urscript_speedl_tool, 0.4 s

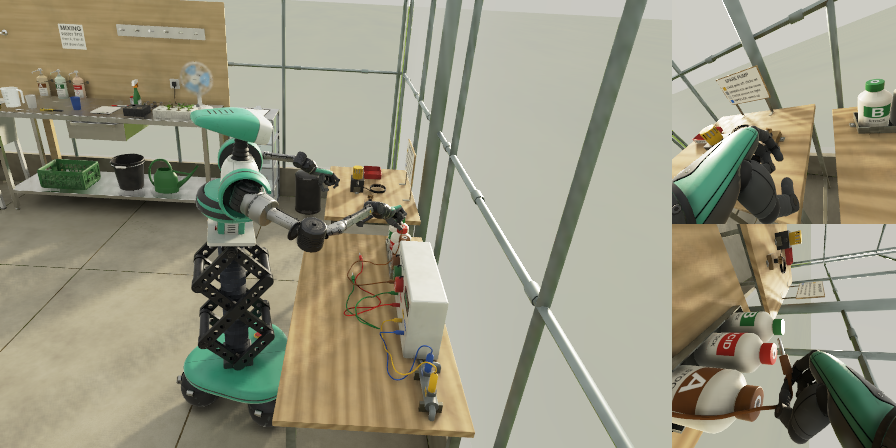R 328 896 1746, 73 69 -3, 13 -9 99, 0, tips 19 42 104, 19 52 107, 6 45 62, -10 44 56, -22 42 50. L 19 907 2143, 33 93 -19, -85 20 -50, 14, tips 18 -26 106, 17 -67 108, 7 -43 74, -10 -40 66, -22 -39 59. Base. Camera 1111, 2 45 89, 100 -5 0

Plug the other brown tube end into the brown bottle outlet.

speedl(in_tool([0.233, 0.058, -0.076, 0.25, 0.50, 0.90]), a=5) # right
rq_move(254) # right
set_thumb([-0.002, -0.003, 0.008]) # right
set_index([-0.002, 0.003, 0.009]) # right
set_middle([0.000, 0.002, -0.004]) # right
set_ring([-0.002, 0.000, -0.002]) # right
set_little([0.000, 0.000, 0.000]) # right
speedl(in_tool([0.000, 0.000, 0.000, 0.00, 0.00, 0.00]), a=5) # left
rq_move(218) # left
set_thumb([0.000, 0.000, 0.000]) # left
set_index([0.000, 0.000, 0.000]) # left
set_middle([0.000, 0.000, 0.000]) # left
set_ring([0.000, 0.000, 0.000]) # left
set_little([0.000, 0.000, 0.000]) # left
set_base([-0.001, 0.000, 0.000])
